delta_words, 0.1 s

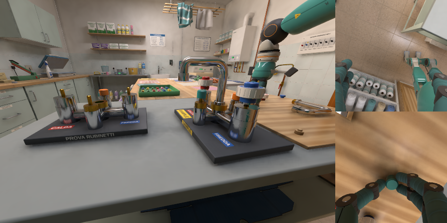R 337 125 439, -2 100 -1, -78 -2 -63, 17, tips 0 -18 146, 12 16 147, -12 16 147. L -428 -104 -112, 0 100 0, 87 0 50, 126, tips 0 75 145, 12 -74 147, -12 -74 147. Base. Head -30 20. Camera 1012, 0 34 94, 100 0 0

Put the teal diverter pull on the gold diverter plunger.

R right 0 close 17t500504500i500495500m500495500 B500500500
